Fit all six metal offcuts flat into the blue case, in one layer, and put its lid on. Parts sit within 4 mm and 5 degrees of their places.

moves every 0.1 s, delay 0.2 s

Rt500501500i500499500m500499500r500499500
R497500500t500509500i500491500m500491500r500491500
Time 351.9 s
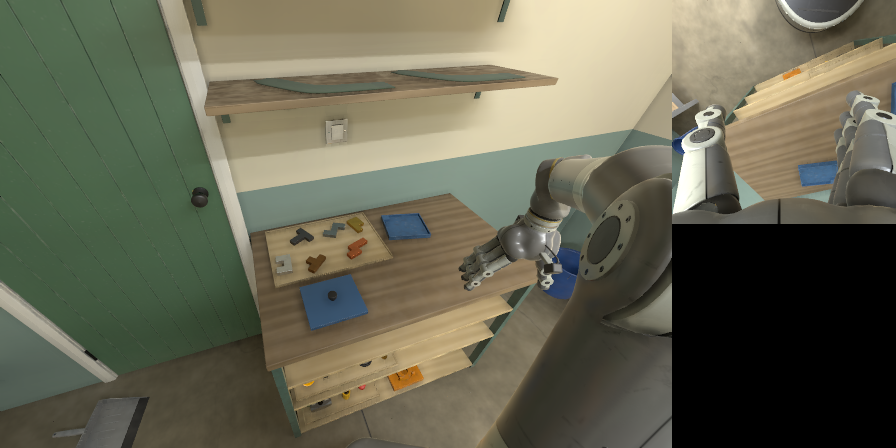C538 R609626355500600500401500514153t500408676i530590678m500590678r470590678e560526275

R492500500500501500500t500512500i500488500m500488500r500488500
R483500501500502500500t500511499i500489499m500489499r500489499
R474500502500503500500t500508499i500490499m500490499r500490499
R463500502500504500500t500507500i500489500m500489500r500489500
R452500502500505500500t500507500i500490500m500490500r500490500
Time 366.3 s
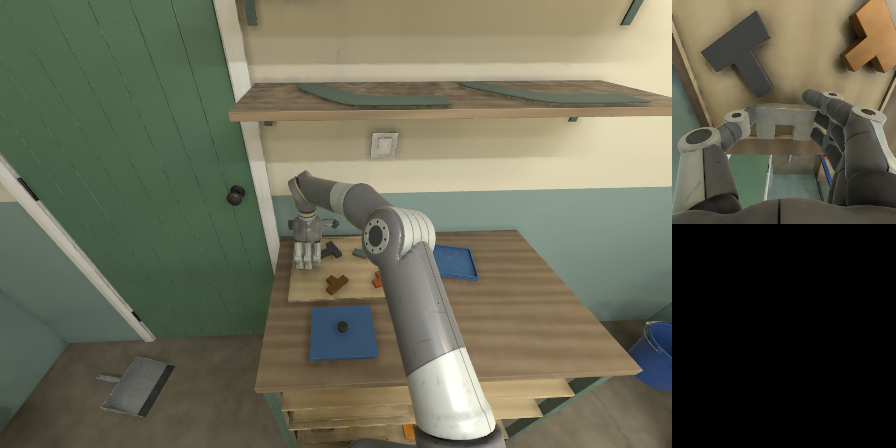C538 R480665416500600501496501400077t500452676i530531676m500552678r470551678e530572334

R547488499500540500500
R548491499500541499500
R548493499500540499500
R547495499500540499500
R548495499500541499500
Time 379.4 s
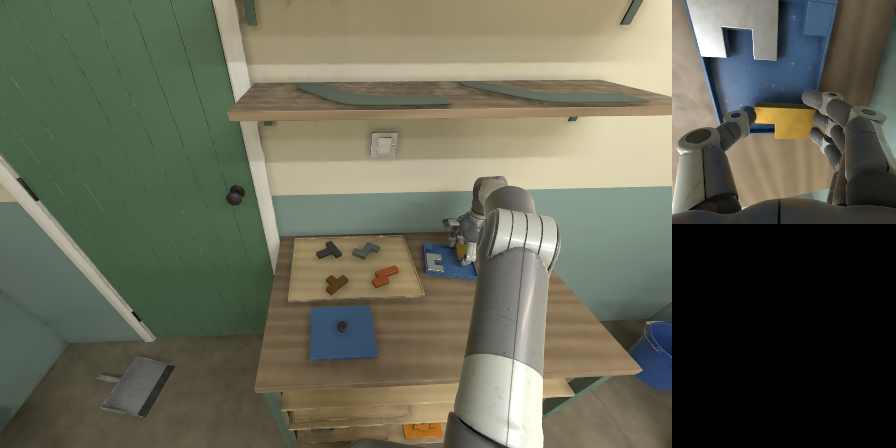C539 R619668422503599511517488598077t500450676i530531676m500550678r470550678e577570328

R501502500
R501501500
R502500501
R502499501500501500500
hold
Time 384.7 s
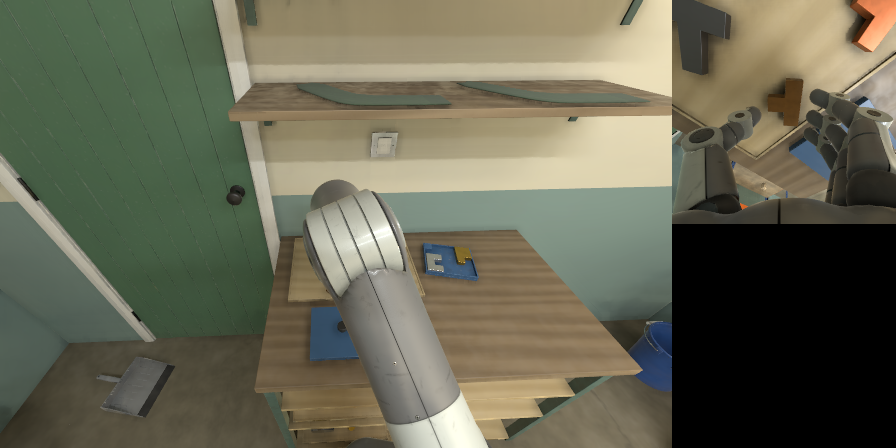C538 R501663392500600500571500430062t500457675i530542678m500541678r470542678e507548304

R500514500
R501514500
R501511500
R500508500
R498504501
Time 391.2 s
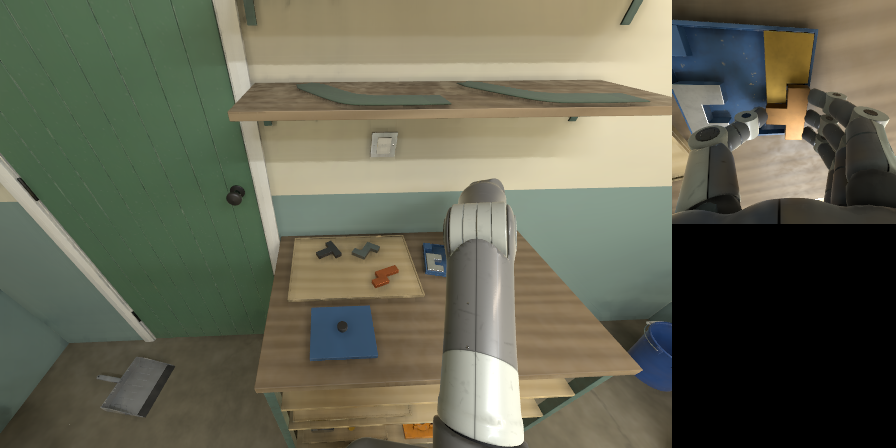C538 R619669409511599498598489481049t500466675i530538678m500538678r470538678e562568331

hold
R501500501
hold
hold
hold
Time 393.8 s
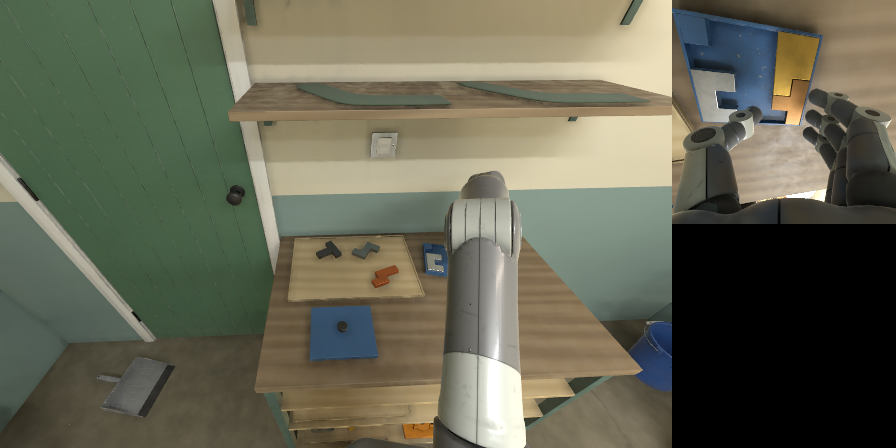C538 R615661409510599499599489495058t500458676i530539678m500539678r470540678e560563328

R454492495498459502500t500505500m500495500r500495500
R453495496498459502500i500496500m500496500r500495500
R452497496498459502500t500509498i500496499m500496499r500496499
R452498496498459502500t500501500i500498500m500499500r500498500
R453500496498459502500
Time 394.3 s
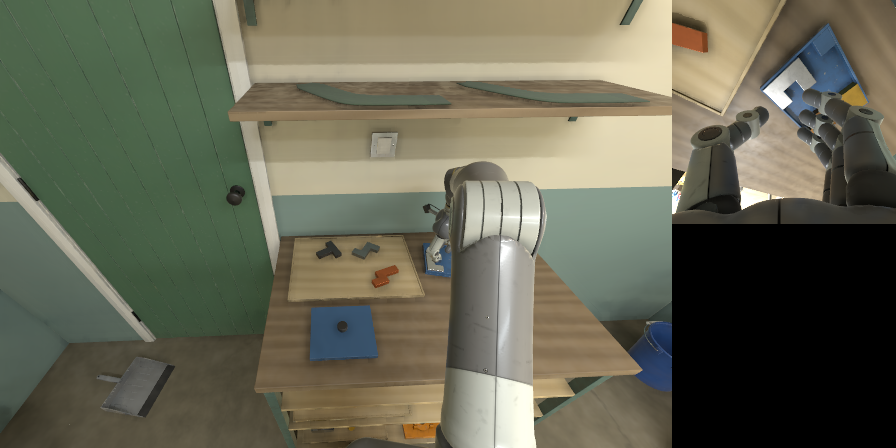C538 R590654407506600504577493564041t500467676i530532678m500531678r470532678e555549317

R453502496497459502500
R454505496497459501500
R455508496498461501500
R460511496498466500500
R468513497498472500500
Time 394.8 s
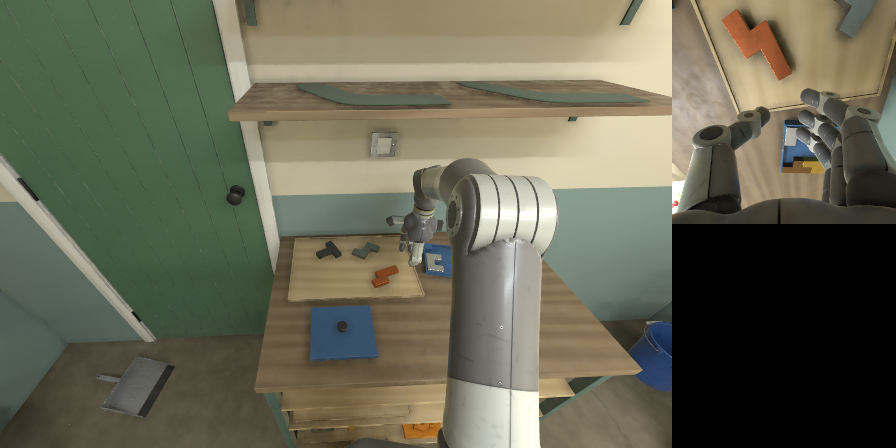C538 R564655405501600503508497600039t500469676i530530678m500530678r470530678e552546313

R477513498499480500500
R488512499499489500500
R495508499
R499504500
hold
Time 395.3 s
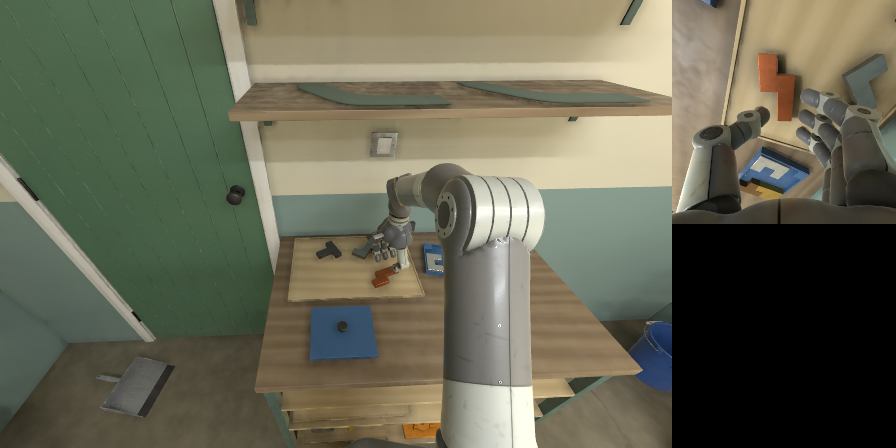C538 R549662403501600500462500593039t500468676i530530678m500530678r470530678e550547315

hold
R500505500
R500511500
R500515500
R500515500
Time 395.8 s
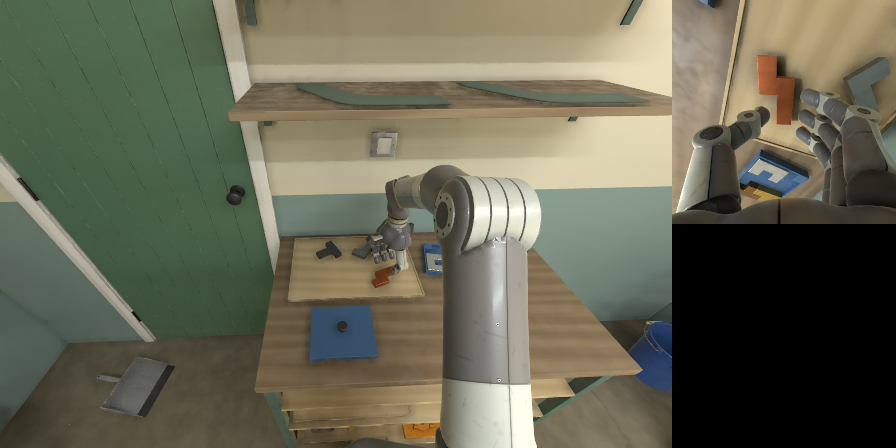C538 R548663403500600500462500593039t500468676i530530678m500530678r470530678e550548316

R500513500
R500511500
R500508500
R500505500
hold
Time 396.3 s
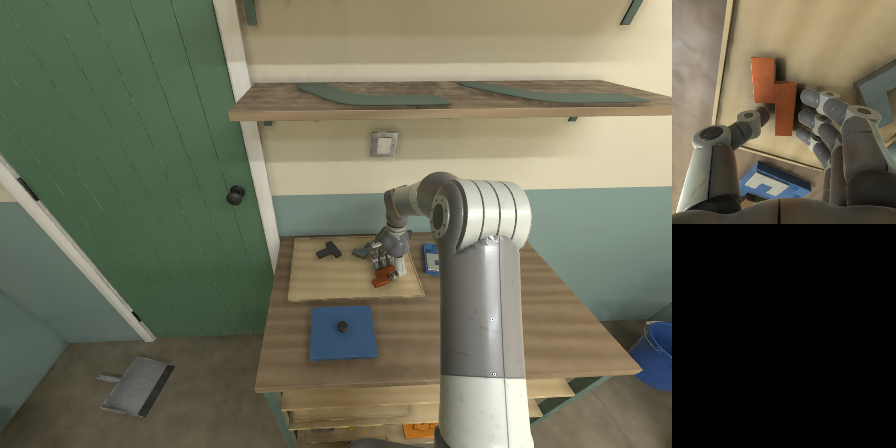C538 R548671403500600500462500593039t500468676i530530678m500530678r470530678e550550319

hold
R500502500500499500500t500504500i500496500m500496500r500496500
Rt500512500i500488500m500488500r500488500
hold
Rt500512500i500489500m500489500r500489500
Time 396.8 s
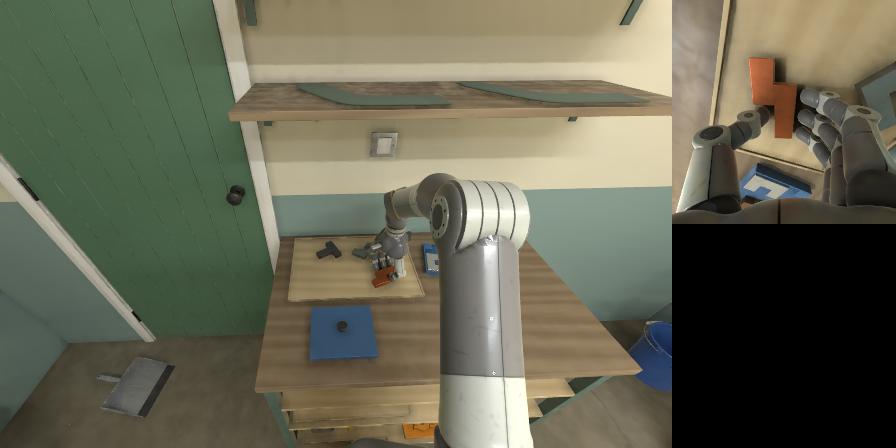C538 R548672403500600500462500592038t500468676i530529678m500529678r470529678e550551319

Rt500506497i500498498m500498498r500498498
Rt500516492i500493496m500494496r500494496
Rt500524488i500489494m500490494r500490494
R500501500
R500495500t500525490i500486496m500486496r500486496
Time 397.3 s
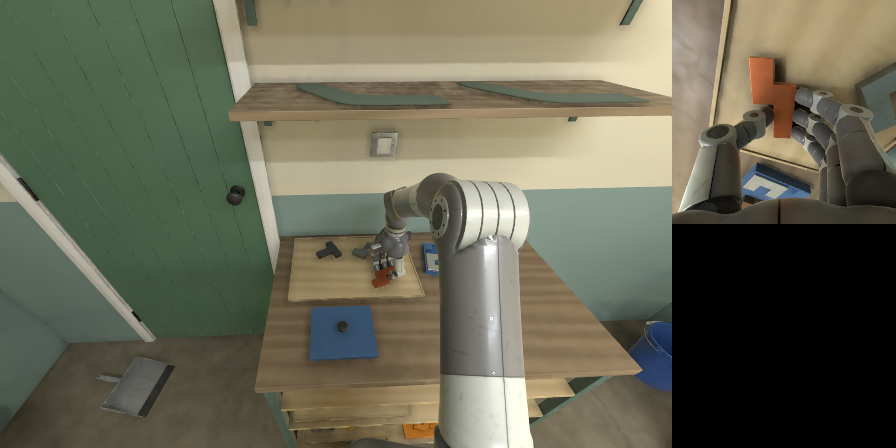C538 R548672403500600500462500592023t500476676i530522678m500522678r470521678e550551319

R501488500t500524490
R506476503501502500500
R514468506501504501500i500485495
R530466514502508501500
R545472521503512501500
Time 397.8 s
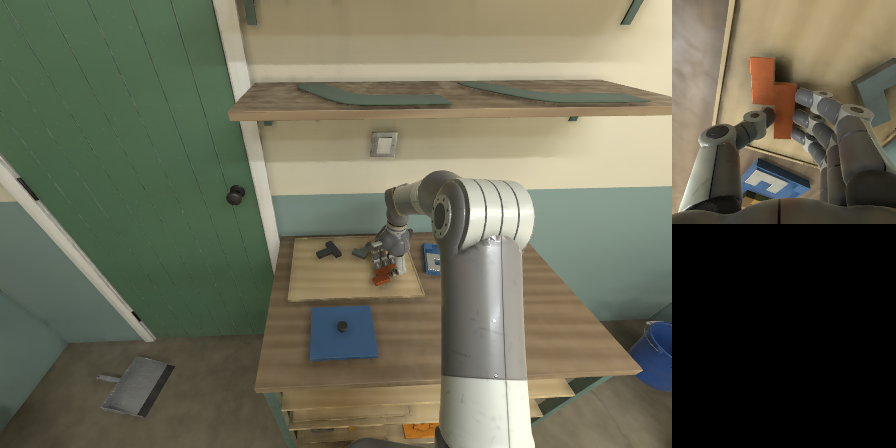C538 R549667403500600500463500593021t500477675i530522678m500521678r470521677e550549317

R554481526503515502500
R557489527504516502500
R558494528504516501500
R558498527504515500500
R557504527505515500500
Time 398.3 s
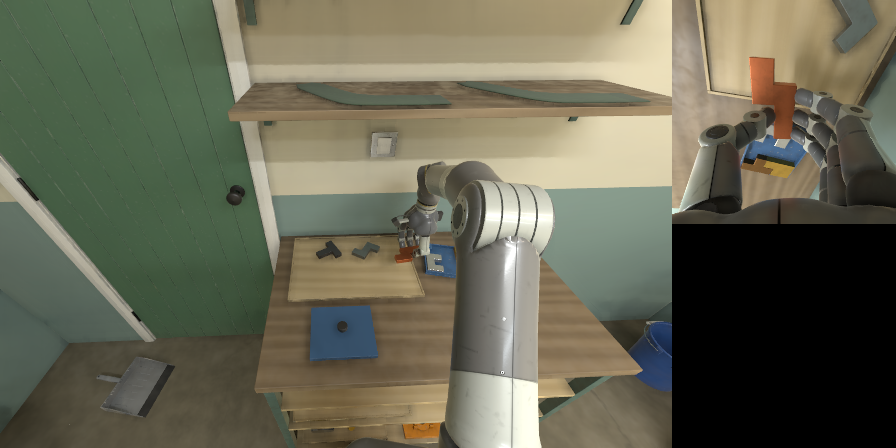C539 R573655415499600506485494599021t500477675i530521678m500521678r470521677e558552319

R553509525505515500500
R544513520504512499500
R531516515503509499500
R518515509503505500500
R507511504502502500500
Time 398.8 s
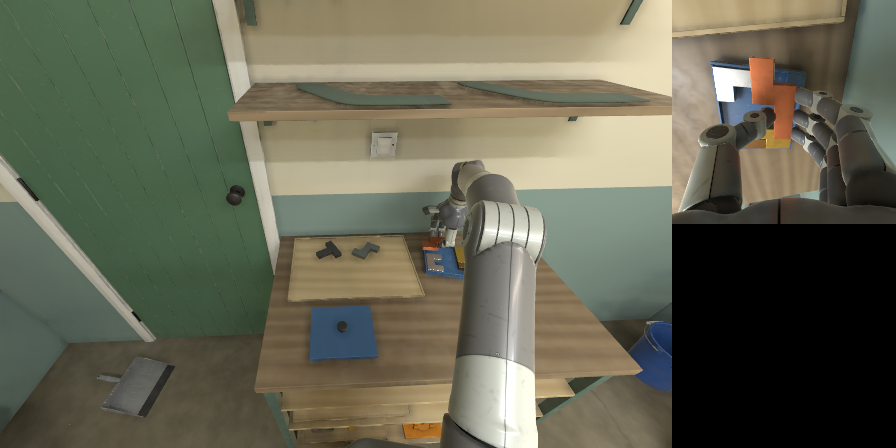C539 R602659429502599513512487598021t500477675i530521678m500521678r470521677e569568329

R501504501
R499500500
hold
hold
R499499500499500501500
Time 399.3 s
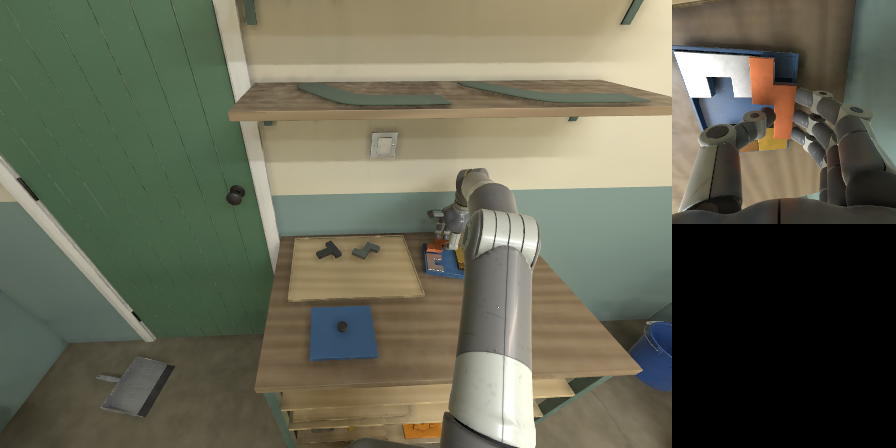C538 R607665432503599515517485597021t500477675i530521678m500521678r470521677e572573331

R499501500497500501500
R500503500497500501500
R500504500
R500503500
R500503500
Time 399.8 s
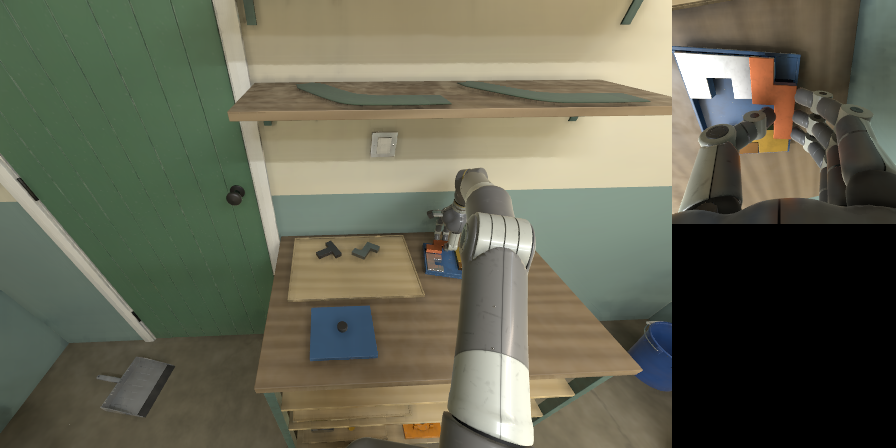C539 R607666432502599512517488598021t500477675i530521678m500521678r470521677e572576333

R499503500
R500503499
R500503499
R500503500
R499502501
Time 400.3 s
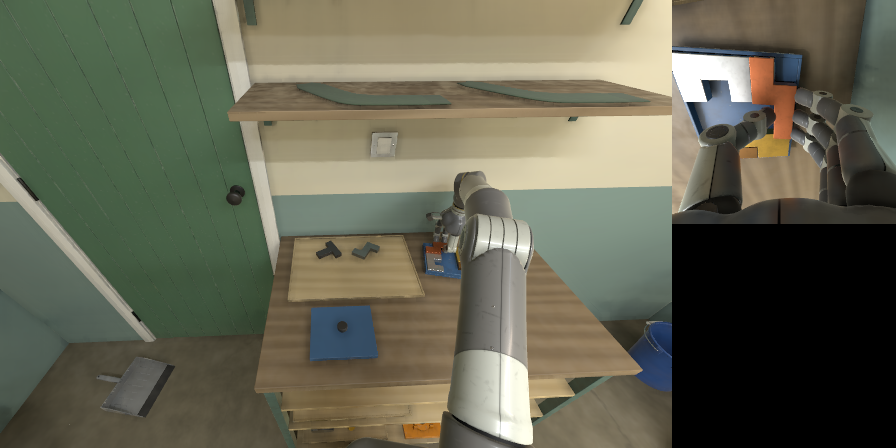C538 R607669432502599512517488598021t500477675i530521678m500521678r470521677e573577333

hold
hold
hold
R499500500t500513496i500493498m500493498r500493498
Rt500501500i500499500m500499500r500499500
Rt500499500i500502500m500502500r500502500
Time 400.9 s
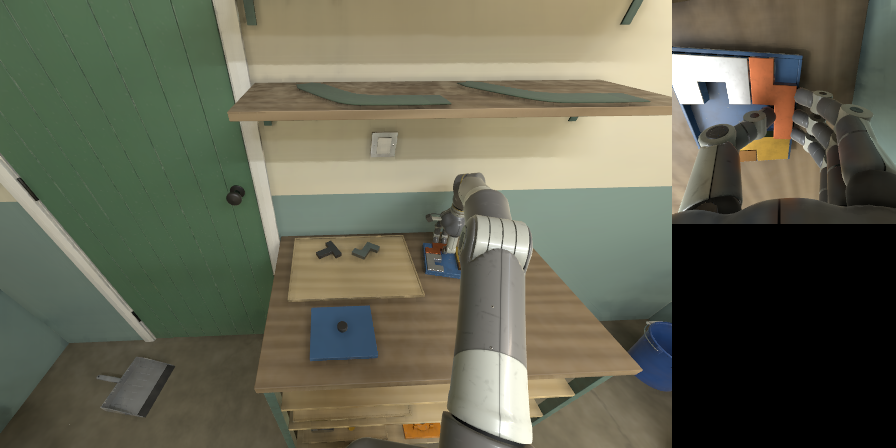C538 R607670432502599512517488598021t500477675i530521678m500521678r470521677e573578334

R500500500499500500500t500498499i500503500m500503500r500503500
Rt500498499i500503500m500503500r500503500
hold
Ri500502500m500502500r500502500
Rt500499501i500502500m500502500r500502500
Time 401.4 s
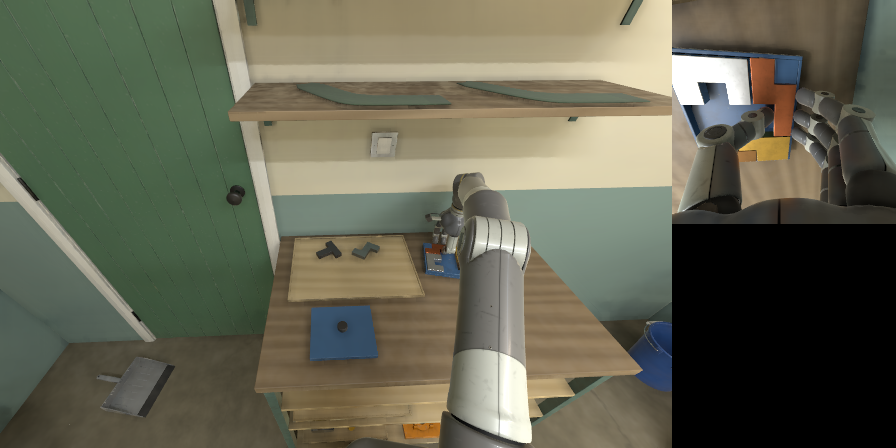C538 R607670433502599511517488598028t500473675i530525678m500524678r470524678e573579334

Rt500499501
Rt500499501
Rt500499500r500501500
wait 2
R500495500
R499489500500499500500
R496480500500495500500
R490475499500489500500t500495500i500504500m500505500r500504500
R479476499499477500500t500487500i500513500m500513500r500513500
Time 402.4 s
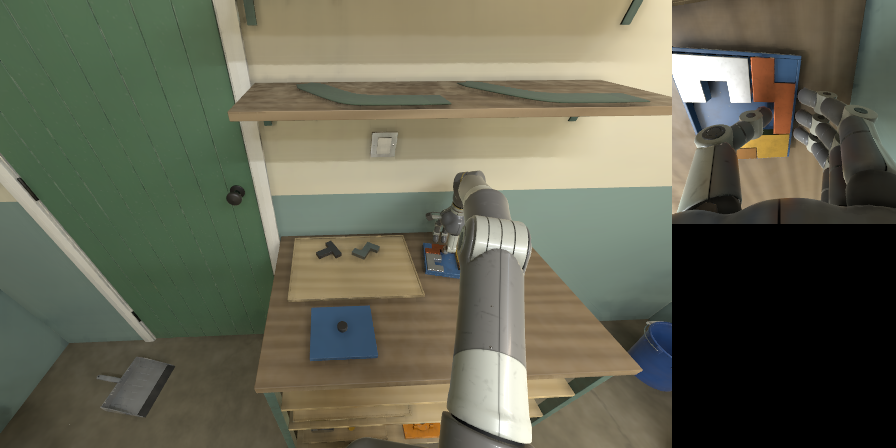C538 R607668433502599511516488598032t500472676i530526678m500526678r470526678e572578334

R469481499498467500500t500479500i500521500m500521500r500521500
R464487500498461500500t500474500i500526500m500526500r500526500
R463490499498458499500t500478500i500521500m500521500r500521500
R462493499498458499500
R461494499498458499500
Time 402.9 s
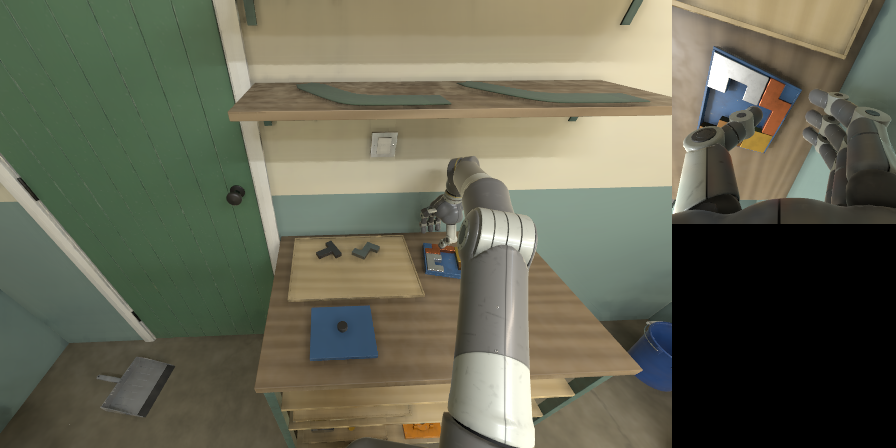C538 R594657432497599510468490594067t500454676i530545678m500545678r470545678e570572332

R462496499498458499500
R461497499499458499500
R461499500499457498500
R461500500499457498500
R461501499499458499500
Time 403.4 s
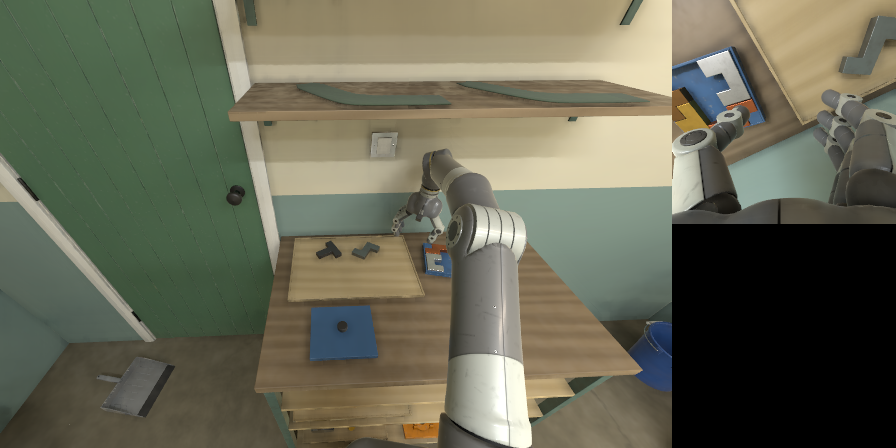C538 R573654432494600503409493542094t500441676i530557678m500557678r470557678e565571332

R462502499500458498500
R461503499500458498500
R460505499500458499500
R462507499501459499500
R466509499501462499500
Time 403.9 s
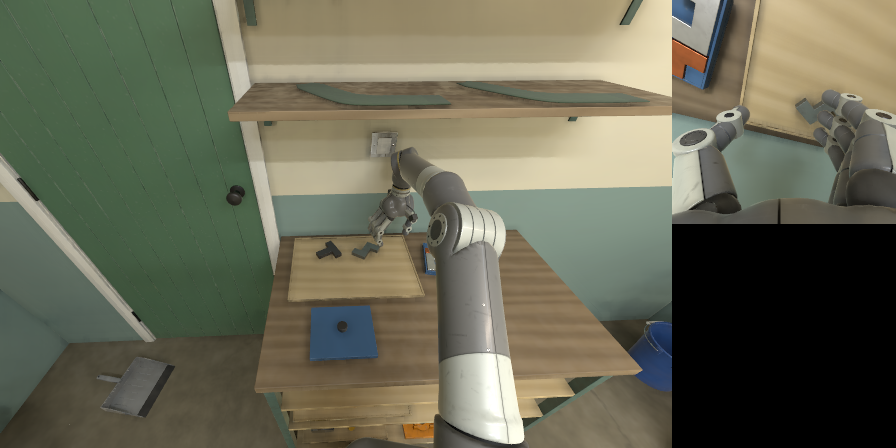C538 R551654431498600499408497462094t500440676i530558678m500558678r470557678e557571334

R470510499501468499500
R477512499501476499500
R487511499501486500500
R493509500501493501500
R498506500
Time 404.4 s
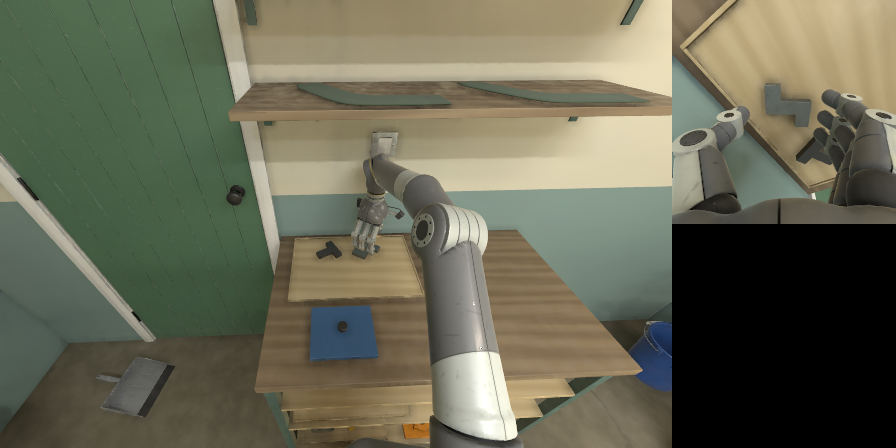C538 R534660431501600500451500413094t500440676i530558678m500558678r470557678e551572335

R500502500500500500500
hold
hold
R500505499500503500500
R500511498500506500500
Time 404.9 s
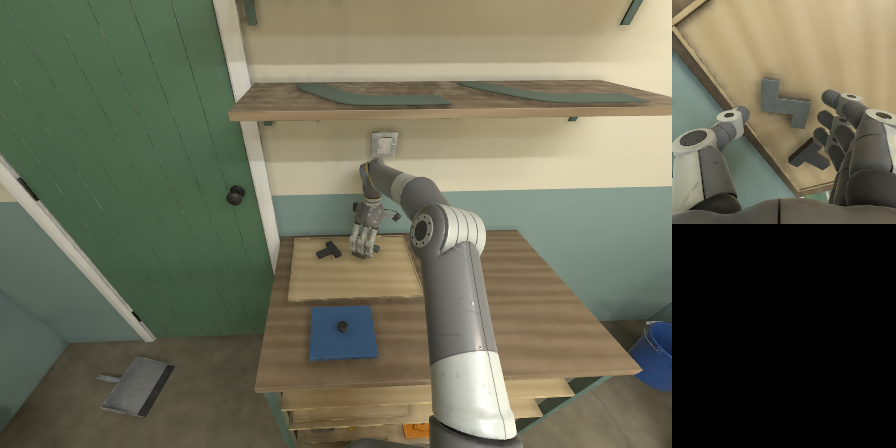C538 R532663431500600500456500410094t500440676i530558678m500558678r470557678e551573336

R500515498500505500500
R500515499500503500500
R500513499
R500511500
R500508500
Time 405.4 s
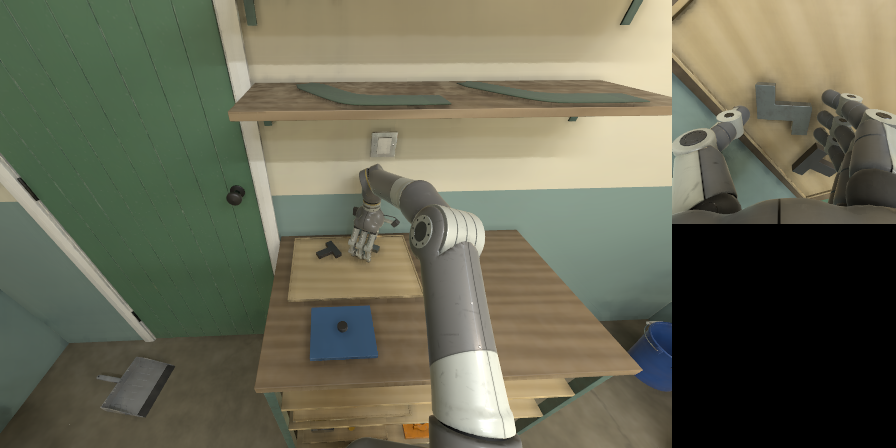C538 R532668430500600500450500413094t500440676i530558678m500558678r470557678e551574336

R500504500
R500501500
Rt500509500i500492500m500492500r500492500
Rt500513500i500488500m500488500r500488500
Rt500512500m500488500r500488500
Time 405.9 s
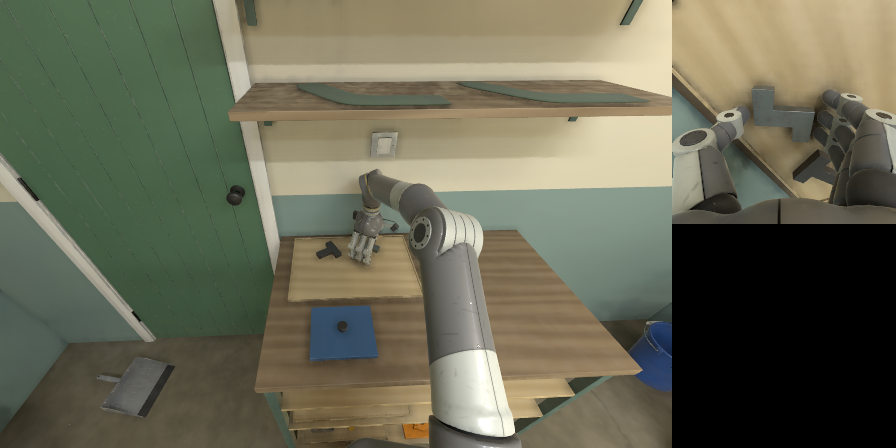C538 R532672430500600500450500413094t500440676i530558678m500558678r470557678e551576337

Rt500506500i500488500m500488500r500488500
Ri500501500m500498500r500498500
Rt500516498i500498499m500493499r500492499
Rt500528495i500495499m500487498r500487498
Rt500530494i500489498m500485498r500485498
Rt500530494i500487499m500481498r500481498
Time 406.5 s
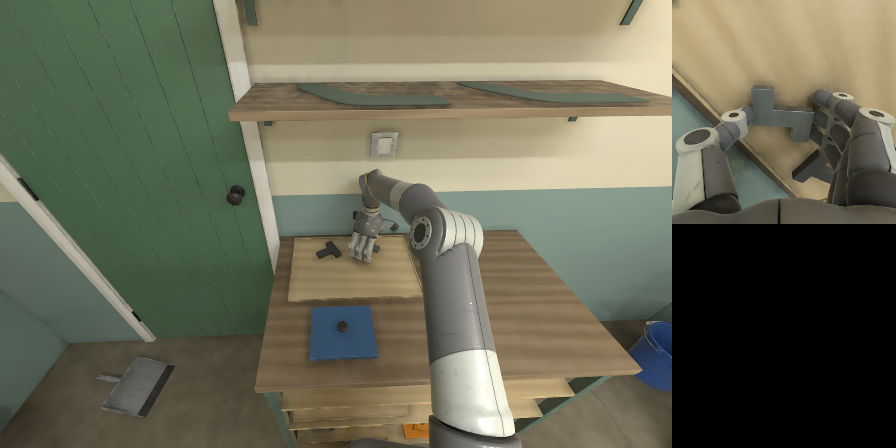C538 R532672430500600500450500413079t500448676i530547678m500550678r470550678e551576337

R500501500m500479498r500479498
Rt500529494
hold
hold
R500495500
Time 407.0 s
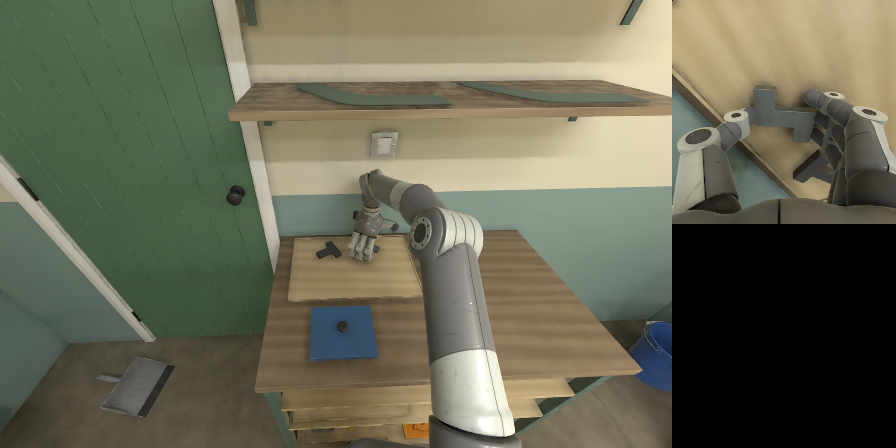C538 R532672430499600499450499413077t500451676i530533677m500551678r470551678e551576337

R501488500501501499500
R505477499501506500500
R512469498500514500500
R525470496499527501500
R534476494499538501500
R541483493499543502500
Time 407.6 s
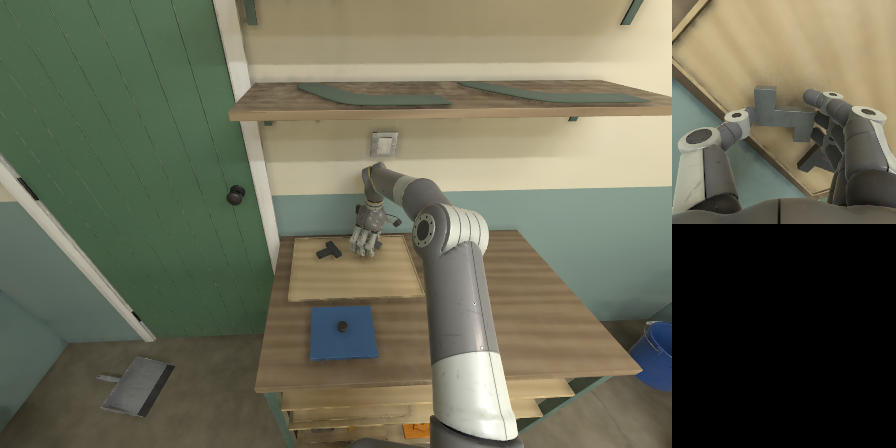C538 R535664430500600500441500419077t500452676i530532677m500552678r470551678e552572335

R541488493499545502500
R541492493499545502500
R541494493499545502500
R542494493500545502500
R541496492500545502500
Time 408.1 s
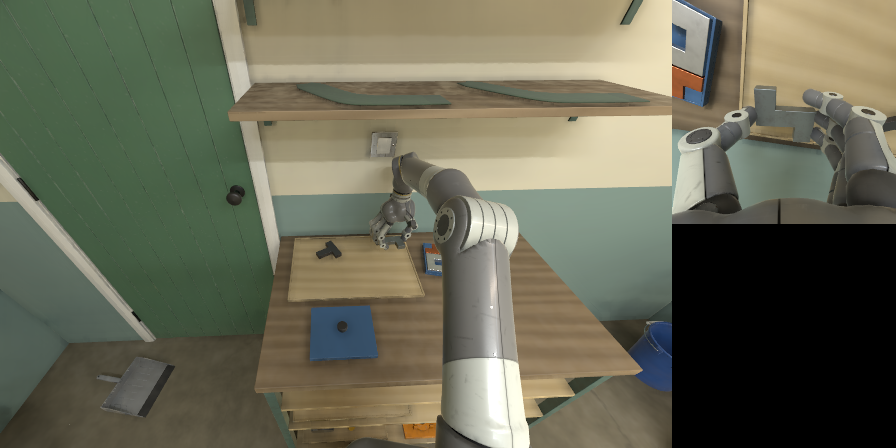C538 R555656426496600500401496487077t500452676i530532677m500552678r470551678e559565330

R541498492501545501500
R541500492501545501500
R541502492501545501500
R541504492502545501500
R540507492502545500500
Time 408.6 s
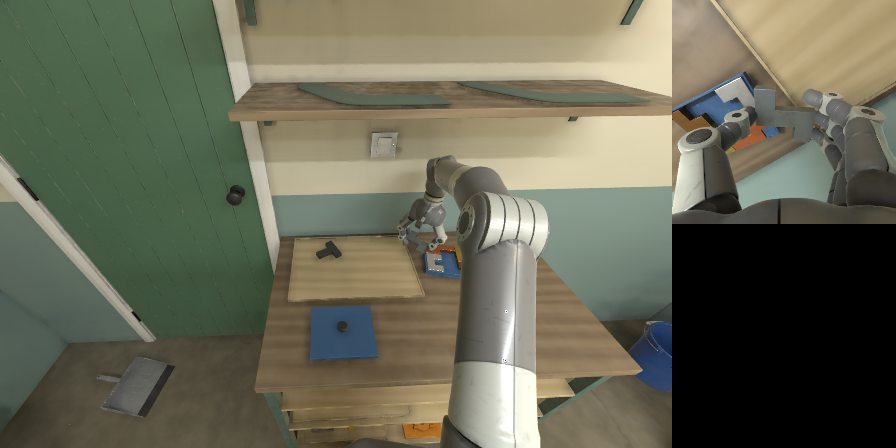C538 R578655422495600505427493568077t500452676i530532677m500552678r470551678e565560325

R538509493502543500500
R531513495502535500500
R524514495501527500500
R514513496501517500500
R507510499501508499500
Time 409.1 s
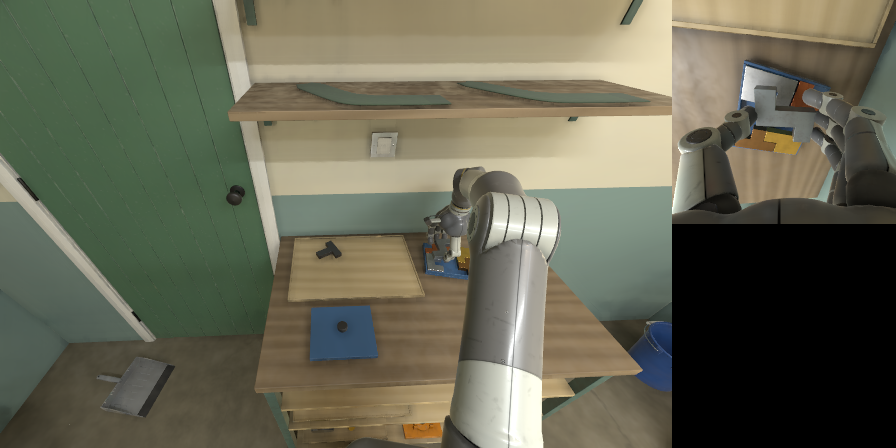C538 R599660419500599510498490599077t500452676i530532677m500552678r470551678e567559324

R502505500
hold
hold
hold
R500498499500500500500
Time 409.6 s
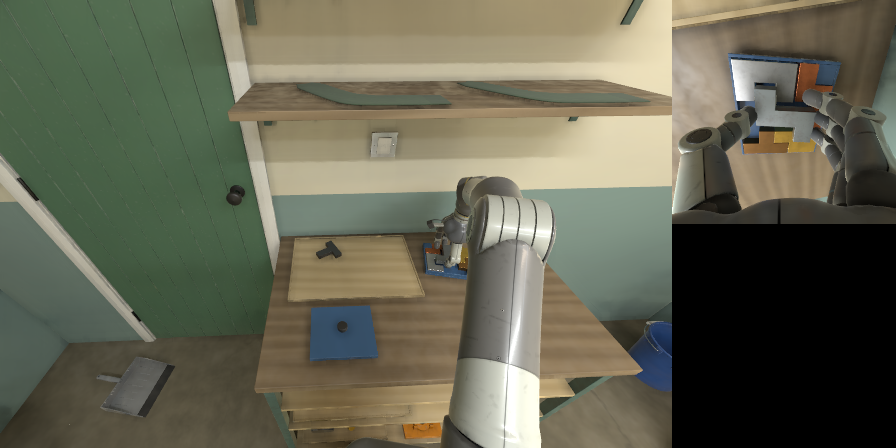C538 R603666418502599511515489598077t500452676i530532677m500552678r470551678e568561325

hold
R500498499
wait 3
R500500498
R500502498
R500502499
R500502500
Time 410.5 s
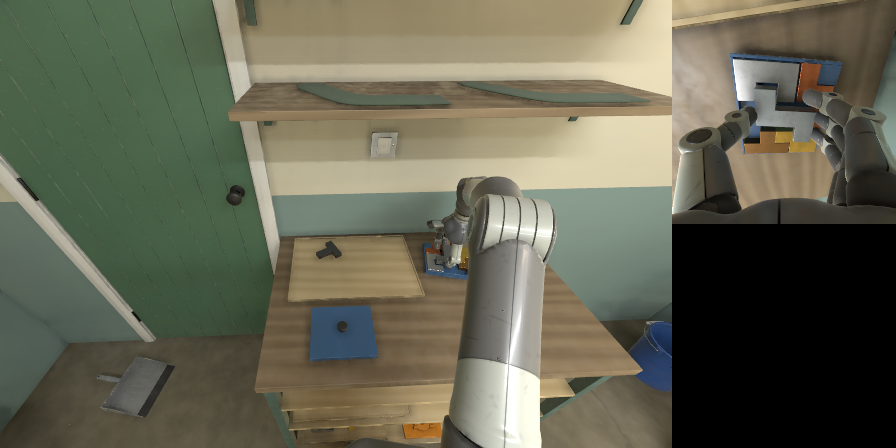C538 R603666417502599511515489598077t500452676i530532677m500552678r470551678e568561325

R499502500
R499502500500501500500
R500502500
R500502500
hold
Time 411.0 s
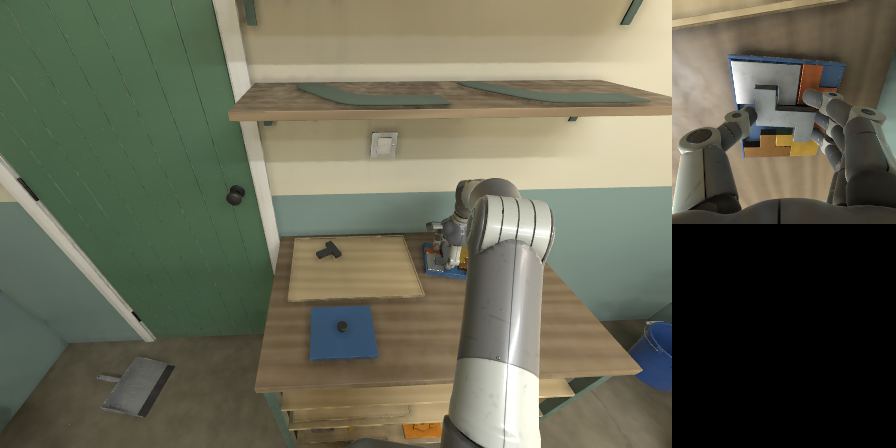C538 R603668418502599511516489598077t500452676i530532677m500552678r470551678e568561325

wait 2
R500499500t500514498m500489499r500489499
R500499500500501500500t500501500m500499500r500499500
Rt500498500i500502500m500501500r500501500
Rt500497500i500503500m500503500r500503500
R500499499t500497500i500505500m500504500r500504500
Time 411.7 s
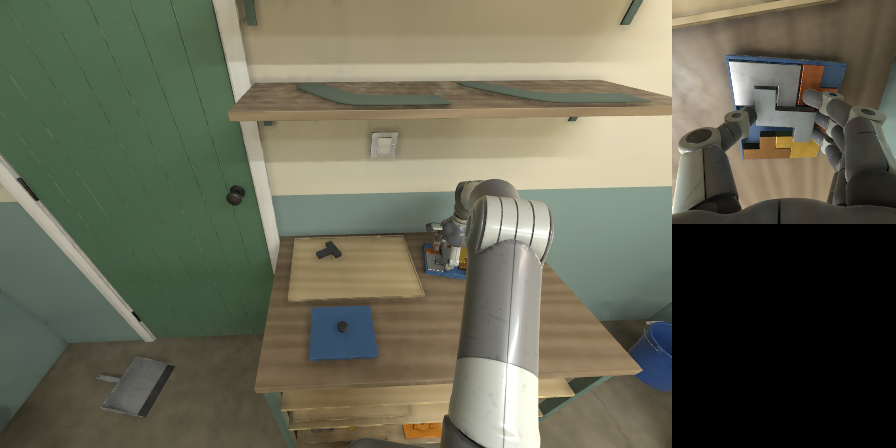C538 R603669418502599511516489598078t500451676i530532677m500552678r470552678e568562325

Rt500493500i500513501m500507500r500507500
Ri500519501m500503500r500503500
Rm500499500r500499500
Rt500498500m500497500
Ri500504500
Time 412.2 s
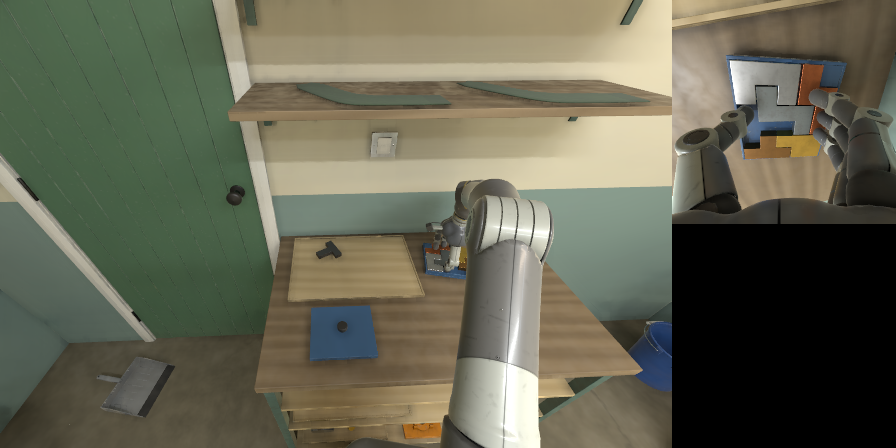C538 R603668418502599511517489598090t500445676i530544677m500558678r470558678e568562325

hold
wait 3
R500500501
hold
hold
hold
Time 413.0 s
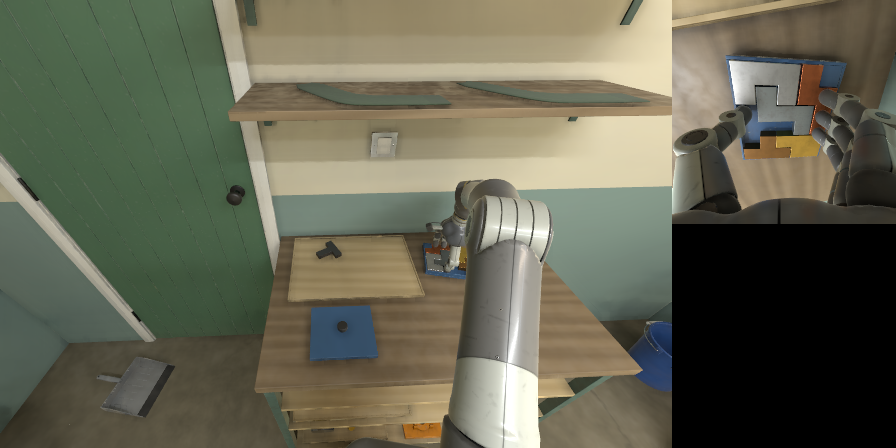C538 R603668418502599511517489598089t500444676i530554678m500555678r470555678e568562326

R500495500
R498488500500501500500
R490481501500503500500
R478477502499505500500t500496500i500504500m500503500r500503500
R461478504499508500500
R448483505499511500500
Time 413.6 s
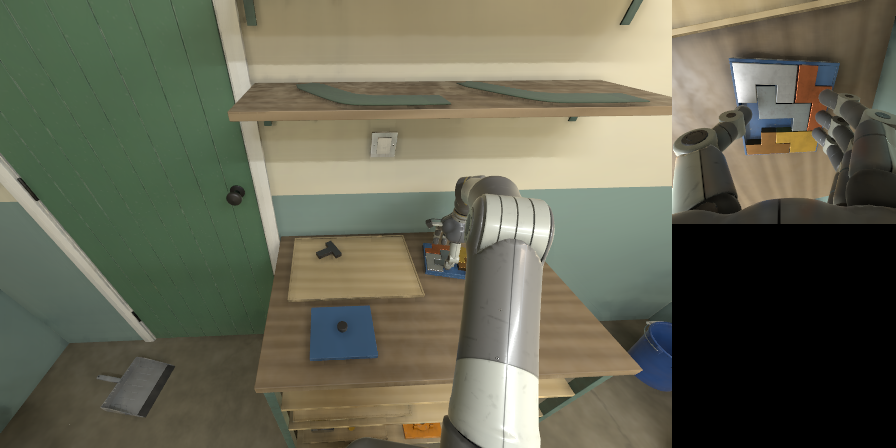C538 R601664418502599511519489598089t500444676i530554678m500555678r470555678e566560325

R441487506498513501500
R438491506498514501500
R438493507498514501500
R437495506498514501500
R437497506498514501500
